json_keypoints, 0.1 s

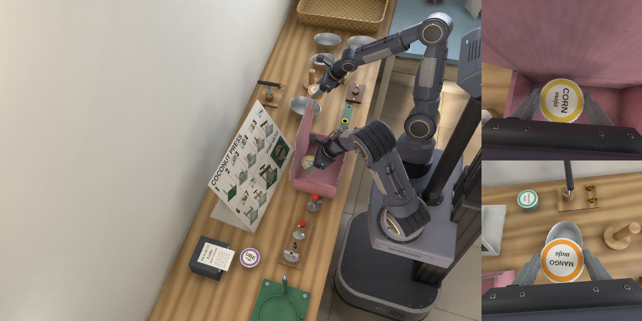R 484 -318 161, 53 0 -85, 0 -100 0, 70. L 426 -1 84, 53 1 -85, 1 -100 0, 71. Base. Camera 227 937 1464, 28 -51 -81, -93 -34 -10
{"right": {"points": [420.2, -317.4, 262.8, 484.3, -272.9, 161.1, 483.9, -363.0, 161.4]}, "left": {"points": [362.2, -1.9, 185.4, 426.2, -46.8, 83.6, 425.6, 44.2, 83.8]}, "base": [0.0, 0.0, 0.000]}

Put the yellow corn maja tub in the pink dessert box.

{"right": {"points": [420.4, -317.8, 262.7, 484.5, -278.1, 161.1, 484.2, -358.4, 161.3]}, "left": {"points": [365.3, -2.9, 149.8, 429.1, -43.6, 47.8, 428.6, 39.3, 48.1]}}
